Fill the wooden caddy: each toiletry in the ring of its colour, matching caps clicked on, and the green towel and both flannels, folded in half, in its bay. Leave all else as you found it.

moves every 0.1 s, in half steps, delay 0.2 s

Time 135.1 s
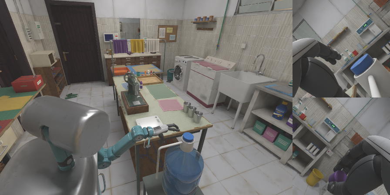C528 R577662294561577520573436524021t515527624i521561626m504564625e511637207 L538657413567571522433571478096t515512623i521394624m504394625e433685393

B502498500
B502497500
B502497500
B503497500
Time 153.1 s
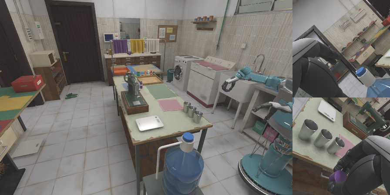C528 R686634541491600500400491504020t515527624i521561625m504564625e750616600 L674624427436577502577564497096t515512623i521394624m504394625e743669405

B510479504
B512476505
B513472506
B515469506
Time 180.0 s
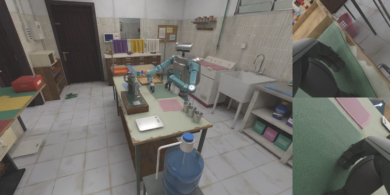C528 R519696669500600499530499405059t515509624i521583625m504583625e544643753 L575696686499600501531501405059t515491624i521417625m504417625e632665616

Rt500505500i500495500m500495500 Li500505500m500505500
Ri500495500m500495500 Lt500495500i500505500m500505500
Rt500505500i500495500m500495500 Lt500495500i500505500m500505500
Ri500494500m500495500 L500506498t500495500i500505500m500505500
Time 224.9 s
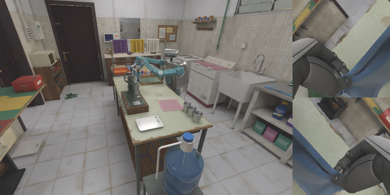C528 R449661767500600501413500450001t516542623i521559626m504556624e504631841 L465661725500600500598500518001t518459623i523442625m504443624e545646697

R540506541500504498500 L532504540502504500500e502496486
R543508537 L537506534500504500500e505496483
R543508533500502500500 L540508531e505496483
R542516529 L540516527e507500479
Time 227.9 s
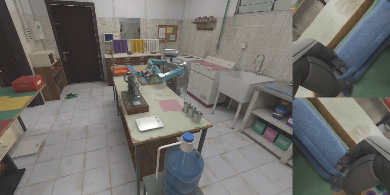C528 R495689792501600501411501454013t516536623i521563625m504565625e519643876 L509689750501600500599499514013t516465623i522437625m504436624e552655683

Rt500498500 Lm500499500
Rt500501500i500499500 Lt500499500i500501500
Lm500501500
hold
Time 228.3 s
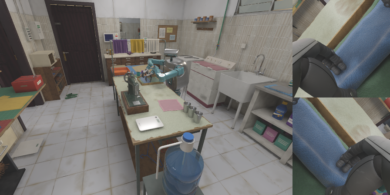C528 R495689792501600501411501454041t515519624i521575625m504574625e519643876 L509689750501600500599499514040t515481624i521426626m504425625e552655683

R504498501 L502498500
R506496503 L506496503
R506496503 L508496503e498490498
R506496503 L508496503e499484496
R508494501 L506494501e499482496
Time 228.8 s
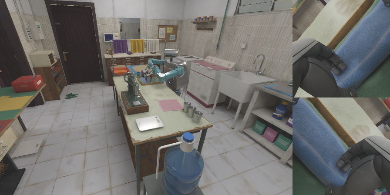C528 R496689792501600501411501454040t515519624i521575625m504574625e519643877 L509689750501600500599499513040t515481624i521426626m504426625e552655683

R508492501 L506492501e499482496
R506492503 L506492503e498486498
R506490503 L508492503e498490500
R506488503 L506488503e496486499
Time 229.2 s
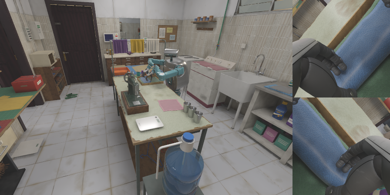C528 R497688793501600501411501454040t515519624i521575625m504574625e519642877 L511688750501600500599499514040t515481624i521426626m504426625e551651683

R506484501 L504484501e496478497
R504478501 L504478501e496466497
R502470500 L504468501e498464498
R500460500 L500458500e498456498
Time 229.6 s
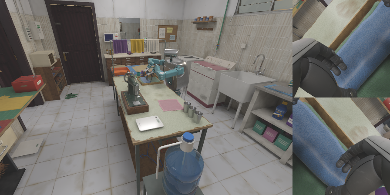C528 R499684793501600501411501454040t515519624i521575625m504574625e519641877 L512684751501600500599499514040t515481624i521426626m504426625e550646682

R498450500 L498450502e501446496
R494446497 L494446499e500450500
R492444497 L492444499e502460498
R490452496 L490452496e502470498
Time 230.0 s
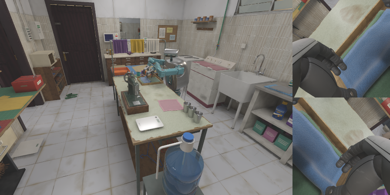C528 R498675793501600501411501454040t515519624i521575625m504574625e519638877 L512675751501600500599499513040t515481624i521426626m504426625e550638682

R490462496 L490462496e505468497
R494480497 L494480497e502480498
Le503490496
hold
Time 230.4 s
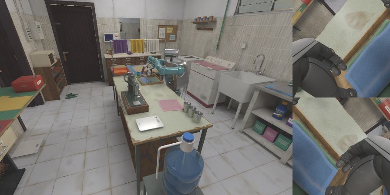C528 R497666792501600501411501454040t515519624i521575625m504574625e518633875 L510666750501600500599499513040t515481624i521426626m504426625e551630683

hold
hold
hold
B500502500
B499506499
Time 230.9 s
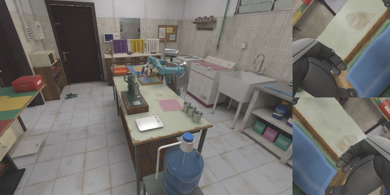C528 R496666792501600501411501454040t515519624i521575625m504574625e518633875 L510666750501600500599499513040t515481624i521426626m504426625e551629682

L500500500 B497511499
B496517498
B495523497
B494528497
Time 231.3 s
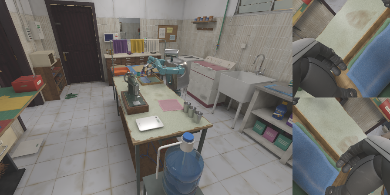C528 R499666789501600501411501455040t515519624i521575625m504574625e521633871 L512666747501600500599499513040t515481624i521426626m504426625e553629679

B493533496
B492538495
B491543495
B490548495
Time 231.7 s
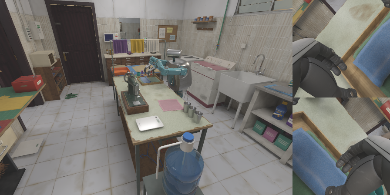C528 R507666778501600501410501456040t515519624i521575625m504574625e529633860 L519666735501600500599499512040t515481624i521426626m504426625e559629667

B489552494
B488556493
B488559493
B487561493
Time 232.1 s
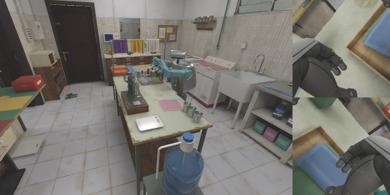C528 R519666760501600501410501457040t515519624i521575625m504574625e543633842 L531666717501600500599499510040t515481624i521426626m504426625e569629648

B487564492
B486566492
B486568492
B486569492
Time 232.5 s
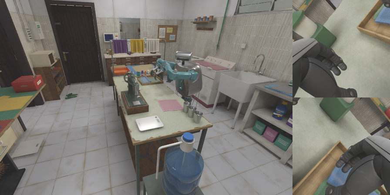C528 R533666737501600501409501460040t515519624i521575625m504574625e559633819 L544666694501600500600499508040t515481624i521426626m504426625e581629625

B485570491
B485570491
B485570492
B486569492
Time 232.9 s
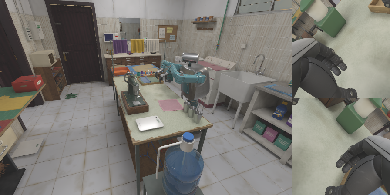C528 R547666716501600501408501462040t515519624i521575625m504574625e572633799 L556666672501600500600499505040t515481624i521426626m504426625e590629605

B486568492
B486566492
B487564492
B487561493
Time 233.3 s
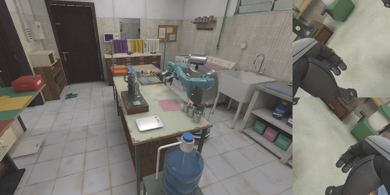C528 R561666690501600501407501464040t515519624i521575625m504574625e589633774 L570666647501600500600499503040t515481624i521426626m504426625e602629579

B488558493
R500500502 B489555493
B489551494
B490547495
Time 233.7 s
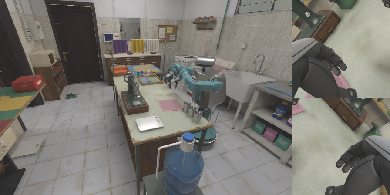C528 R573666668501600501406501466040t515519624i521575625m504574625e603633750 L581666625501600500600499501040t515481624i521426626m504426625e612629555

B491542495
B492537495
B493532496
B494527497
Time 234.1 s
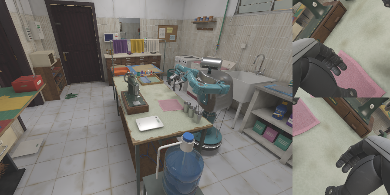C528 R582666651501600501405501468040t515519624i521575625m504574625e614633732 L589666608501600500600499499040t515481624i521426626m504426625e619629537

B495522498
B497516498
B498510499
B499505499
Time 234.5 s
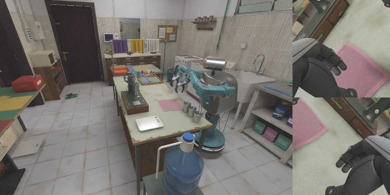C528 R587666641501600501405501469040t515519624i521575625m504574625e621633720 L594666597501600500600499498040t515481624i521426626m504426625e624629525

hold
hold
hold
hold
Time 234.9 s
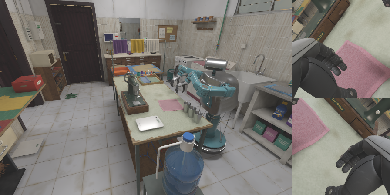C528 R587666641501600501405501469040t515519624i521575625m504574625e622633719 L594666597501600500600499498040t515481624i521426626m504426625e624629524

R492500487 L492500487
R480502470 L480502470
R467504454500498500500 L469504454500498500500
R461508443 L463508443
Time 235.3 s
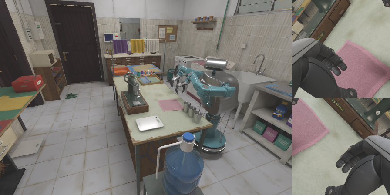C528 R585666638501600501405501469040t515519624i521575625m504574625e619633716 L592666594501600500600499498040t515481624i521426626m504426625e625630521

R457512438500498502500 L459512439500498500500
R458516436500498502500 L458518436
R459522439498496502500 L459522439500498502500
R461528441 L461528441
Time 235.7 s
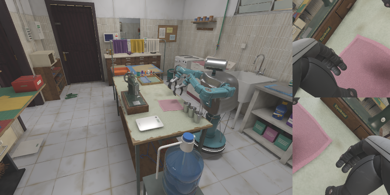C528 R576668625501600501405501467040t515519624i521575625m504574625e610634704 L583668581501600500600499499040t515481624i521426626m504426625e628633511

R463534443500496502500 L465534444500496500500
R465540444500496502500e479514452 L468542446e519520469
R468548450e482518459 L471550453e519522473
R475556457498498502500e488526464 L475556457500496502500e516528478
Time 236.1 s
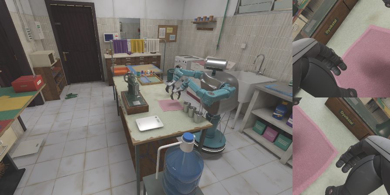C528 R569674614501600501406501465040t515519624i521575625m504574625e605637695 L576674570501600500600499501040t515481624i521426626m504426625e632637506

R481566467498496502500e492534474 L481564467e513534484
R488566476e495534481 L489566478e510534489
R494554487500498500500 L494552487500498500500e507526493
R497536493500498500500 L497532493
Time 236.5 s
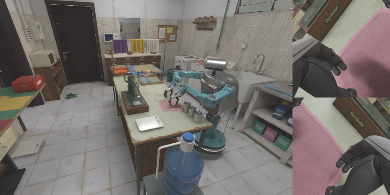C528 R564687605500600500407500463040t515519624i521575625m504574625e602642687 L571687562500600499600500503040t515481624i521426626m504426625e635642501

L498516498
R500504500
R500500500
hold
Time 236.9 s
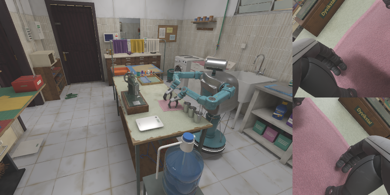C528 R563693604500600500408500462040t515519624i521575625m504574625e602646685 L571693561500600500600500504040t515481624i521426626m504426625e636647500

R500502500
R500508502500500502500 L502506502502498502500
R500514502 L502514502
R500514502498500502500 L502516502
R500512500 L500512500
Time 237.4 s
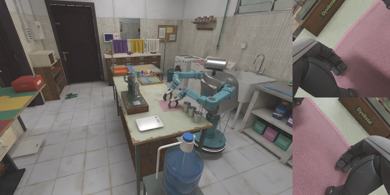C528 R563695604499600500407499462040t515519624i521575625m504574625e602647686 L571695561499600500600501505040t515481624i521426626m504426625e636648500

R500510500 L500510500
hold
L500510500m500499500
Rt501500500 Lt501500500
R500508500 Li500499500
